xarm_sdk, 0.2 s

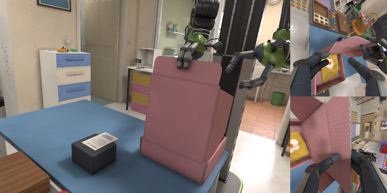R 662 -4 1119, 75 0 -66, 66 0 75, 2, tips 0 -6 144, 12 14 145, -12 13 146. L 608 150 1113, 53 -59 -62, -22 -79 57, 46, tips 0 32 145, 12 -31 146, -12 -31 146. Base. Camera 1237 244 1188, -79 -54 -28, -58 81 8
right.set_servo_cartesian([661.9, -4.4, 1118.8, 131.4, 0.1, 89.7])
right.set_gripper_position(17)
right.move_thumb(0.0, -6.4, 143.6)
right.move_index(11.5, 13.5, 145.1)
right.move_middle(-11.5, 12.9, 145.6)
left.set_servo_cartesian([608.4, 150.2, 1113.4, 137.2, -32.9, 11.4])
left.set_gripper_position(312)
left.move_thumb(0.0, 32.2, 145.3)
left.move_index(11.5, -30.9, 146.2)
left.move_middle(-11.5, -31.4, 146.4)
base.move(0.0, 0.0, 0.0)

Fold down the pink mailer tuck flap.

right.set_servo_cartesian([659.5, -4.2, 1116.4, 128.0, -0.2, 90.2])
right.set_gripper_position(0)
right.move_thumb(0.0, 1.3, 139.5)
right.move_index(11.5, 7.4, 142.8)
right.move_middle(-11.5, 5.3, 143.0)
left.set_servo_cartesian([608.3, 150.2, 1113.4, 137.2, -32.9, 11.4])
left.move_thumb(0.0, 32.5, 145.2)
left.move_index(11.5, -31.2, 146.2)
left.move_middle(-11.5, -31.6, 146.3)
base.move(0.0, -0.2, 0.0)
